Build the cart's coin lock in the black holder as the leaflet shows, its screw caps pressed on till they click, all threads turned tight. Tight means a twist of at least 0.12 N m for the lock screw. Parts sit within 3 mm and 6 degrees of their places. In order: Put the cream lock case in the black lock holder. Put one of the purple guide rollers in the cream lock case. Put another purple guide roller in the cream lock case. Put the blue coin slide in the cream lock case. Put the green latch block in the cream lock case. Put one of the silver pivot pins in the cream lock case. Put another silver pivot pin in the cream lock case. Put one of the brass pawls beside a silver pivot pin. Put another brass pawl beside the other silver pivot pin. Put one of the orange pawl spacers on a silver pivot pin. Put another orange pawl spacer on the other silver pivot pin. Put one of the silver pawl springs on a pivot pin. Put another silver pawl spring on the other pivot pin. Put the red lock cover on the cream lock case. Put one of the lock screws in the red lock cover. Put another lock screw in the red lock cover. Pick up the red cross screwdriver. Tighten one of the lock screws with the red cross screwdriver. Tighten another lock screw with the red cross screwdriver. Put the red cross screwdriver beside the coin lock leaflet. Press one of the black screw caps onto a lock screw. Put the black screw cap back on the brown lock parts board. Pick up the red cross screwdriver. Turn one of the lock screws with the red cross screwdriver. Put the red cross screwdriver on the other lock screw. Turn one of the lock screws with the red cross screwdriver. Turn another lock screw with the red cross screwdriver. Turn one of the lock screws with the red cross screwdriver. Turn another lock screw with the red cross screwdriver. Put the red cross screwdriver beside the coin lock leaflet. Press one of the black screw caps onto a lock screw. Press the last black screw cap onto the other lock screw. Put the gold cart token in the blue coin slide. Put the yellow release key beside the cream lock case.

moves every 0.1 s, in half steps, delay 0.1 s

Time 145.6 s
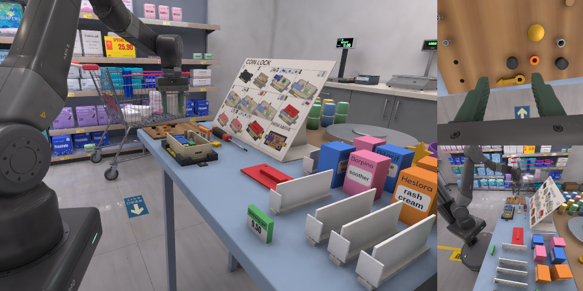C519 R455555486500600499414500449049e420458410

R497508505
R498500499
hold
hold
R501520498500502500500
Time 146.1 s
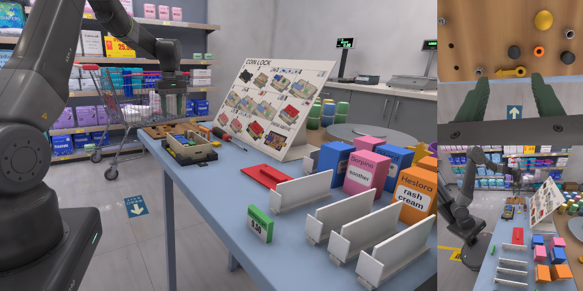C519 R454557487500600500416500445049e420458410

R500538500
R500544500500502500500
R499534498
R499520498
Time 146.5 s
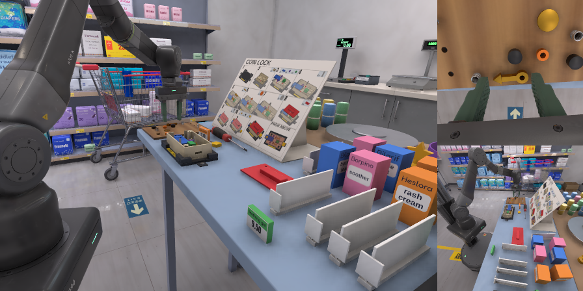C519 R454564488500600500416500446049e421461414

hold
R501498498
hold
hold
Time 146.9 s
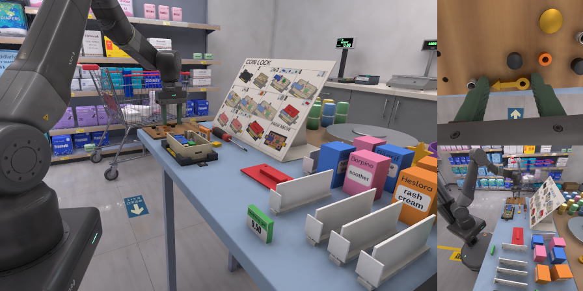C519 R454566487500600500416500446049e421461414

hold
R501498498500500500460
R501498498500500500460
R499498498500500500460
hold
R498498499500500500490
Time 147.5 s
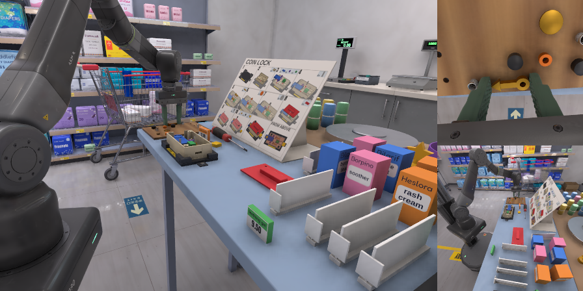C519 R454566487500600500416500446044e421461414

R500498500500500500490
R501490498500502500490
R501472496500504500500
R501454488500512500500
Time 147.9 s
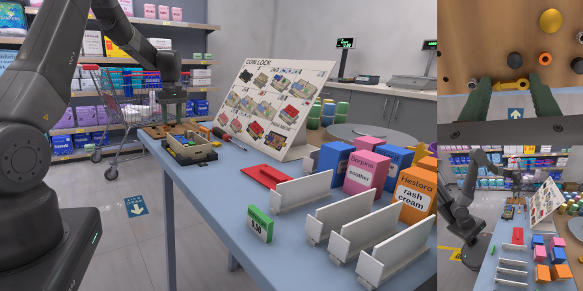C519 R454565488500600500415500447044e421460413

R505444472500522500500
R513448452500534500500
R519462429500544500500
R522478413500552500500
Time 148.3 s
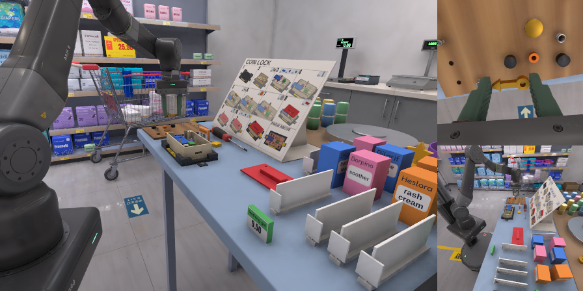C519 R456554480500600500406500465044e420453403

R524490405500558500500
R524498405500562500500
R524500409500564500500
R524498411500564500500
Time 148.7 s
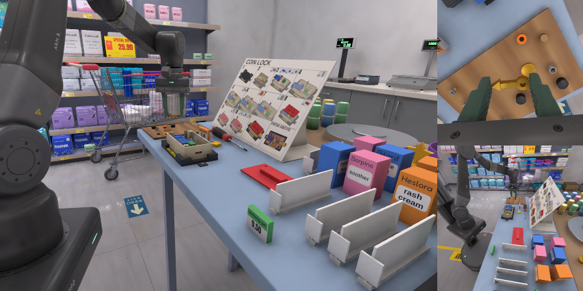C519 R461552461500600501400500508044e421446390

R522498411498564499500
R522498411498564499500
R523500409500562500500
R526500403500560500500
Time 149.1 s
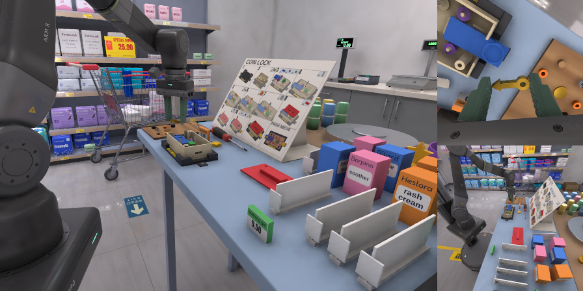C519 R466552442500600500415500553044e420442378

R527498400500560500500
R526500405500552500500
R521502415500540500500
R515506436498526499500
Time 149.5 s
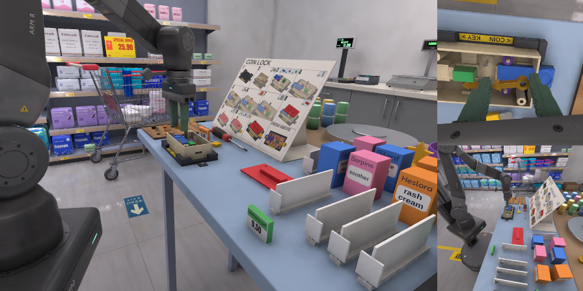C519 R472553422500600501443499582044e419439367

R508512461498514499500
R505512483500506500500
R502506494500502500500
hold
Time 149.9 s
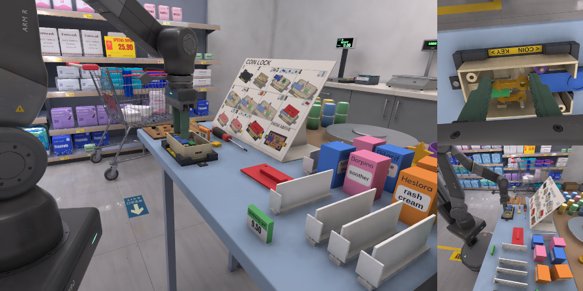C519 R474555414500600500451500587044e419439366

hold
hold
R499502498500502500500
R499508498
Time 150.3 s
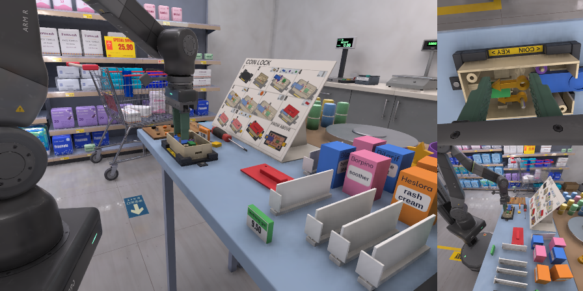C519 R473555415500600500452500588044e420439366

R500512500500502500500
R500512500
hold
hold
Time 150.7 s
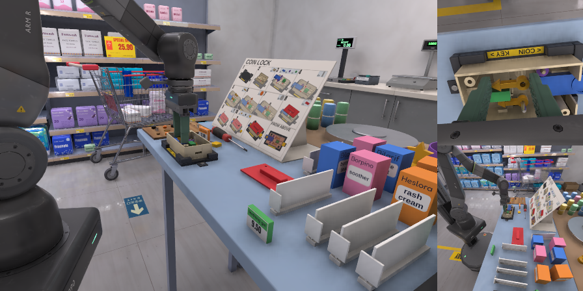C519 R473557415500600500453500588044e420439368

hold
R501508498
R501518498
R500522500
R498520499
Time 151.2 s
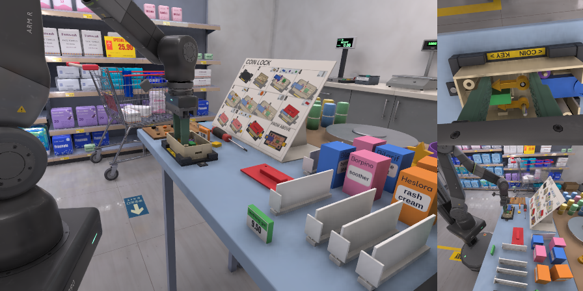C519 R474560415500600500453500588044e422440369

R499512498
hold
hold
hold
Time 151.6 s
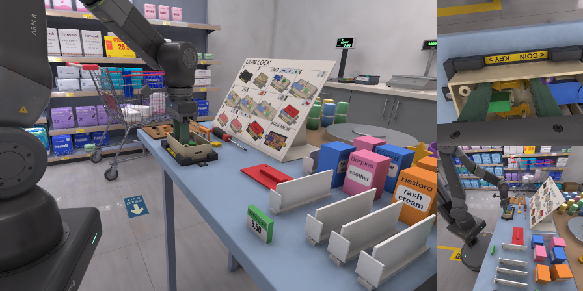C519 R473562415500600500453500588044e422440370

R500500500500500500510
R500500500500500500505
hold
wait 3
R499492498
